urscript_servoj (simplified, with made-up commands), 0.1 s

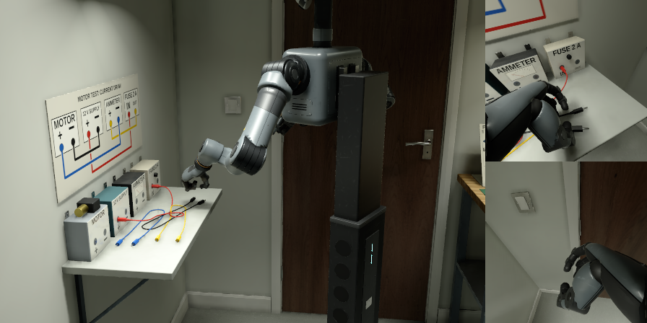R joints -15 62 -28 133 -6 -69 143, 471 -297 1112, 55 33 -76, 37 -92 -14, 11, tips 18 27 108, 26 65 109, 6 44 75, -13 40 67. L joints -10 46 -35 116 2 -50 89, 464 208 987, 10 -41 -91, -89 -45 11, 11, tips 17 -27 108, 26 -65 109, 6 -44 75, -13 -40 67. Torso joints 899. Base. Camera -852 1542 1611, 61 -75 -27, -78 -63 -1
right: servoj([-0.2669, 1.0824, -0.4905, 2.3232, -0.1042, -1.2073, 2.4990])
right: rq_move(226)
right: set_thumb([0.018, 0.027, 0.108])
right: set_index([0.026, 0.065, 0.109])
right: set_middle([0.006, 0.044, 0.075])
right: set_ring([-0.013, 0.040, 0.067])
left: servoj([-0.1774, 0.7980, -0.6087, 2.0304, 0.0418, -0.8767, 1.5449])
left: rq_move(226)
left: set_thumb([0.017, -0.027, 0.108])
left: set_index([0.026, -0.065, 0.109])
left: set_middle([0.006, -0.044, 0.075])
left: set_ring([-0.013, -0.040, 0.067])
set_torso([0.899])
set_base([0.000, 0.000, 0.0000])

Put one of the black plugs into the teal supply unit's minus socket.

right: servoj([-0.2663, 1.0834, -0.4893, 2.3247, -0.1025, -1.2088, 2.4983])
right: rq_move(225)
right: set_thumb([0.017, 0.027, 0.108])
right: set_index([0.025, 0.066, 0.109])
left: servoj([-0.1880, 0.8016, -0.6438, 1.9741, -0.0169, -0.7772, 1.5020])
set_base([0.000, 0.000, 0.0001])
